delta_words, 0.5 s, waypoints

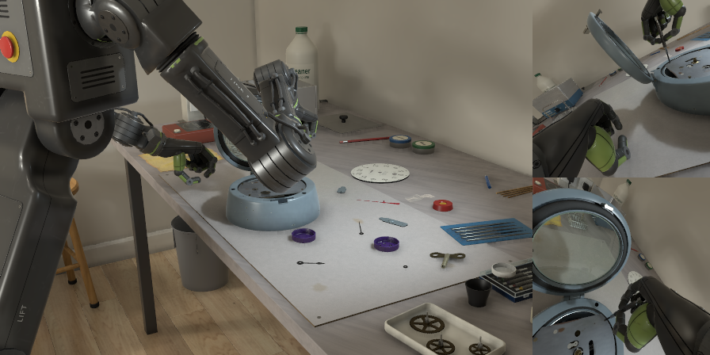R 41 437 1408, 4 100 6, 43 -7 90, 0, tips 18 36 106, 20 54 108, 7 45 62, -10 43 55, -22 42 50. L -172 528 1507, 37 93 -1, -79 31 -53, 3, tips 17 -34 107, 18 -60 107, 6 -43 74, -10 -40 66, -21 -39 59. Base. Camera 554, -1 33 94, 100 4 0

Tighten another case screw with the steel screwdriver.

R down 2 near 1 cw 47t502512494i501489493m500500500r500500500l500500501 L left 1 away 1 open 1t500500500i500500500m500500499r500500500l500500500 B500500500
